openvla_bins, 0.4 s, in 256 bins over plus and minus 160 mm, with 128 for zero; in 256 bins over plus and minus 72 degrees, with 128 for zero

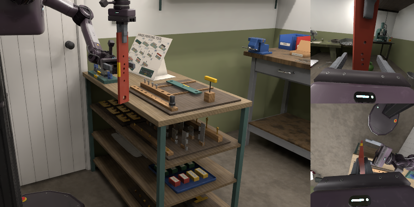R -134 -260 1285, -1 94 33, -78 -21 59, 12. L -140 -154 1330, 46 25 -85, -89 14 -44, 92. Base. Camera 1361, 1 -95 -33

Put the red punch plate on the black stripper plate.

128 128 128 129 52 102 0 128 128 128 128 128 128 213 128 128 128
